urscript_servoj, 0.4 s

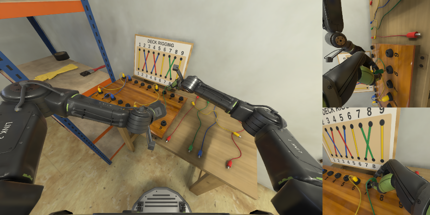R joints 71 27 -73 80 34 -52 107, 688 -58 112, 34 62 -71, 87 -50 -1, 4, tips 15 33 124, 16 59 125, 7 45 63, -10 43 56, -22 42 51. L joints 93 29 -106 127 26 -74 34, 469 37 107, 64 34 -69, -44 90 3, 3, tips 17 -35 124, 16 -61 125, 7 -45 63, -10 -43 56, -22 -42 51. Torso joints 415. Base. Head 0 46. Camera 105 0 525, 69 0 -72, 0 -100 0
servoj([1.2389, 0.4676, -1.2691, 1.3894, 0.5984, -0.9066, 1.8679]) # right
rq_move(244) # right
set_thumb([0.015, 0.033, 0.124]) # right
set_index([0.016, 0.059, 0.125]) # right
set_middle([0.007, 0.045, 0.063]) # right
set_ring([-0.010, 0.043, 0.056]) # right
set_little([-0.022, 0.042, 0.051]) # right
servoj([1.6273, 0.5018, -1.8449, 2.2178, 0.4552, -1.2933, 0.5856]) # left
rq_move(247) # left
set_thumb([0.017, -0.035, 0.124]) # left
set_index([0.016, -0.061, 0.125]) # left
set_middle([0.007, -0.045, 0.063]) # left
set_ring([-0.010, -0.043, 0.056]) # left
set_little([-0.022, -0.042, 0.051]) # left
set_torso([0.415])
set_base([0.000, 0.000, 0.0000])
set_head([-0.0005, 0.8003])

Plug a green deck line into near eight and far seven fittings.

servoj([1.2364, 0.4322, -1.2687, 1.3466, 0.5903, -0.8947, 1.8669]) # right
rq_move(255) # right
set_thumb([0.017, 0.044, 0.121]) # right
set_index([0.018, 0.047, 0.122]) # right
set_middle([0.007, 0.045, 0.062]) # right
set_ring([-0.011, 0.042, 0.056]) # right
servoj([1.6243, 0.5055, -1.8470, 2.2185, 0.4505, -1.2911, 0.5851]) # left
rq_move(255) # left
set_thumb([0.017, -0.044, 0.122]) # left
set_index([0.018, -0.051, 0.122]) # left
set_little([-0.021, -0.042, 0.051]) # left
set_base([0.000, 0.000, 0.0003])
